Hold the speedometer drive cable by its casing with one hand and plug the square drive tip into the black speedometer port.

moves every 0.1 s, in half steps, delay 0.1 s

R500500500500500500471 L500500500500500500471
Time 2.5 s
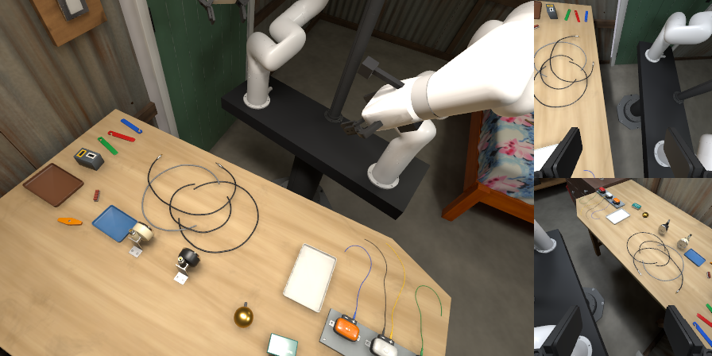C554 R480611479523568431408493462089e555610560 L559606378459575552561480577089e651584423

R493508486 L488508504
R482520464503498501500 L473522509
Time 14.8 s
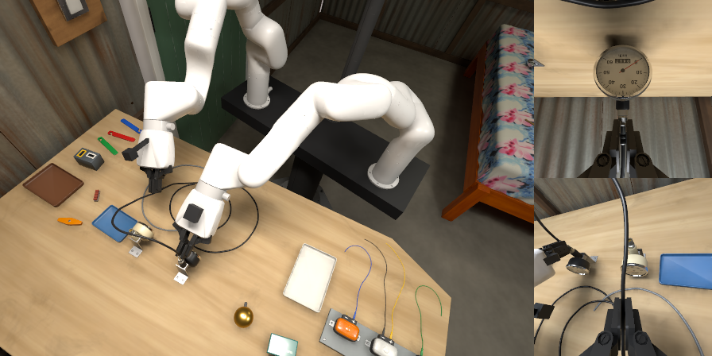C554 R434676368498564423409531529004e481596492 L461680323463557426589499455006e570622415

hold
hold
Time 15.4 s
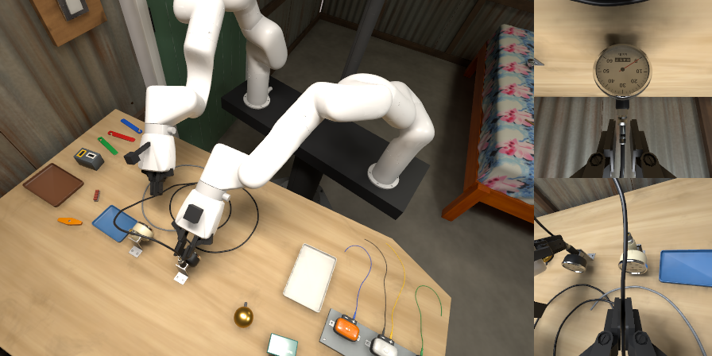C554 R434682368498565424409531529004e480597491 L461680323463557427589500455025e570622414

R500558500 L504492507
R503548501500500500531 L506484513
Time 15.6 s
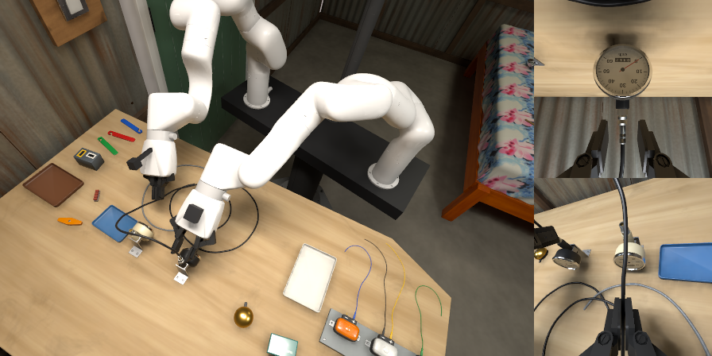C554 R434688368498564423409531529004e477600489 L461679323463557427589500455035e570622414

R500524500 L511474526
R500510500 L518466536
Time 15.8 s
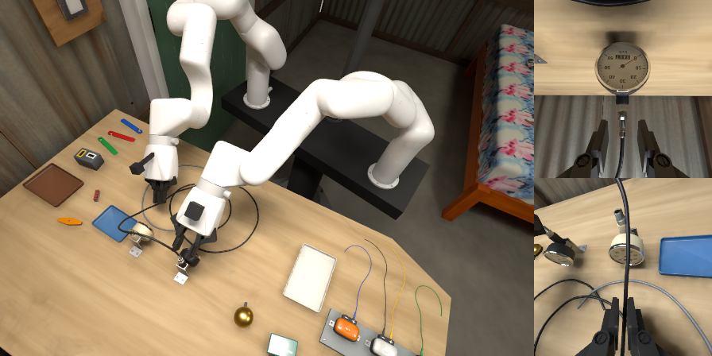C554 R434692368498564423409531529016e474602488 L461677324463557427589500455035e571621415

R500498500 L529450544
R497490504 L543436541e542440544
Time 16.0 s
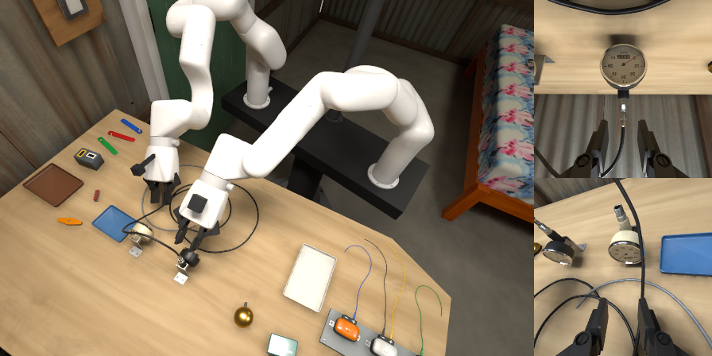C554 R435692368498564423409531529035e473603487 L463674329462557427589500454035e573617418

R502476513 L556426537e553434543
R501454524 L561422532
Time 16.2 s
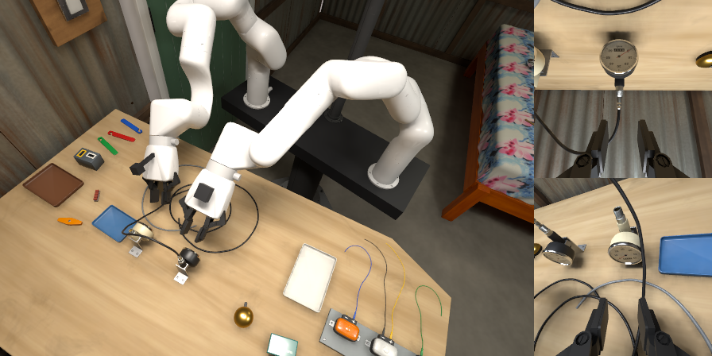C554 R435691369498564423409531529035e474603488 L468667333462557427589500455035e577611422

R494432541 L566418520
R492420555 L567422513
